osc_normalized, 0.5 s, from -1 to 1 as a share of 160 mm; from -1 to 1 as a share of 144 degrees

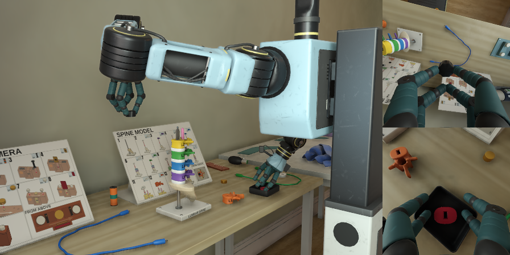R 355 -289 36, 44 36 -82, 64 -77 0, 63, tips 19 -40 131, 19 40 131, -19 39 131, -19 -39 131. L 439 296 368, 8 2 -100, -19 98 0, 21, tips 19 18 130, 19 -19 130, -19 -5 126, -19 5 126. Base. Camera -386 934 466, 66 -73 -15, -74 -67 -1

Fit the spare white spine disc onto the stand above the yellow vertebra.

[0.102, -0.405, 0.280, -0.030, 0.053, -0.037, -0.07, 0.000, 0.013, -0.001, 0.000, -0.015, 0.000, 0.000, -0.001, 0.002, 0.000, 0.005, -0.003, -0.002, 0.002, 0.000, 0.000, 0.000, 0.000, 0.89, 0.000, 0.000, 0.000, 0.000, 0.000, 0.000, 0.000, 0.000, 0.000, 0.000, 0.000, 0.000, 0.000, 0.000, 0.000]
